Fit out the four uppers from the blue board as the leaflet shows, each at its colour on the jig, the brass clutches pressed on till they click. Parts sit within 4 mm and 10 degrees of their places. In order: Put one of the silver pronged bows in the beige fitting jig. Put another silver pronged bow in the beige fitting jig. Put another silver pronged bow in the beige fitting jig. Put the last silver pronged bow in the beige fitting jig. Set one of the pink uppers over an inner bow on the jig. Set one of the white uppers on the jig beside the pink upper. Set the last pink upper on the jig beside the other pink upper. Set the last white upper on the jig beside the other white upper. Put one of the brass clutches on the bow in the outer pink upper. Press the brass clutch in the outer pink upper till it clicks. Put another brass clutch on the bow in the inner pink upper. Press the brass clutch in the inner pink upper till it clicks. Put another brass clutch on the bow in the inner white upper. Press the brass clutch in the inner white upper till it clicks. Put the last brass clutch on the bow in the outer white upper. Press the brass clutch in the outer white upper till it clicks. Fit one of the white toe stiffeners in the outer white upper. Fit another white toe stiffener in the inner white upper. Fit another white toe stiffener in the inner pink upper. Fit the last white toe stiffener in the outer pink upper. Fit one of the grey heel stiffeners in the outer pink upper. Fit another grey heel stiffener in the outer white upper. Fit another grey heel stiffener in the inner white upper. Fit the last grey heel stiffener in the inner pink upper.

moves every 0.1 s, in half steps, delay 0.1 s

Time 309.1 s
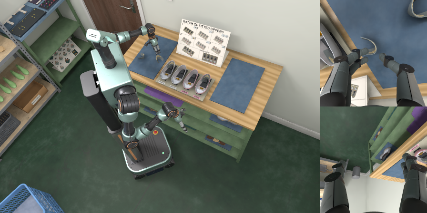C560 R487884434535593511494490599126t500425646i512574647m488574647e401861395 L436910617508599486451516586024t500521646i512480647m488480647e363835587

hold
hold
hold
L498498496
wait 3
L497504499
L497514499500502500500
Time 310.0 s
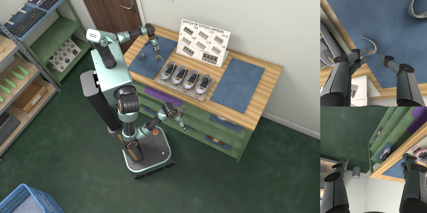C560 R487884434535593511494490599126t500425646i512574647m488574647e401861395 L436910616508599486451516586024t500521646i512480647m488480647e363835587

L497528499
L499538498
L500538496
L502530495
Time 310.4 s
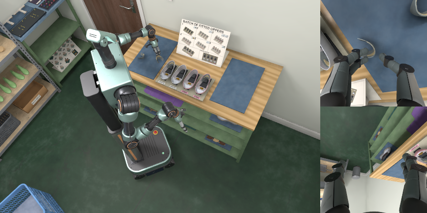C560 R487884434535593511494490599126t500425646i512574647m488574647e401861395 L436915617507599486452516586024t500521646i512480647m488480647e366839584

L500522496
L500514496
hold
hold
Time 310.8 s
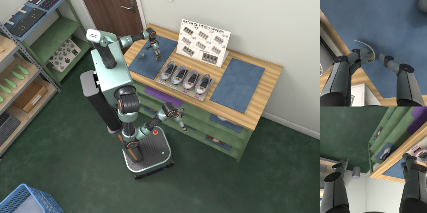C560 R487884434535593511494490599126t500425646i512574647m488574647e401860395 L436921616507599486452516586024t500521646i512480647m488480647e368842582

L499498498t500496500i500505500m500506500
Lt500495500i500506500
Lt500495500i500506500m500506500
Lt500495500i500506499m500507499
